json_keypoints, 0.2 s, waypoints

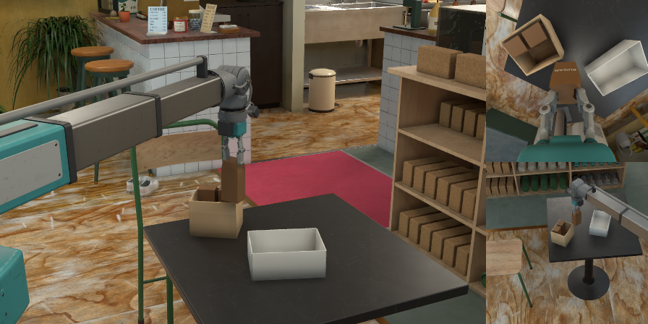R 136 915 228, 0 1 -100, 99 -16 0, 28. Camera 705 -383 712, -37 87 -33, 92 38 -1
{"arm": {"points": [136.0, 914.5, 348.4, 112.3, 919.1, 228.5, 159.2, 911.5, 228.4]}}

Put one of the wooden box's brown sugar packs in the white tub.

{"arm": {"points": [165.3, 898.3, 348.2, 143.1, 906.3, 228.3, 187.3, 891.8, 228.1]}}
